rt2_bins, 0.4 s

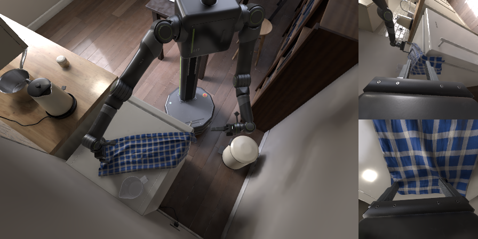R 475 -692 15, -1 0 -100, 100 -2 -1, 108. L 508 -45 56, -26 -95 -16, -21 22 -95, 37. Camera 836 -354 1103, -38 11 -92, 25 97 1

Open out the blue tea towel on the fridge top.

0 126 128 128 128 128 128 29 128 128 128 128 128 128 169
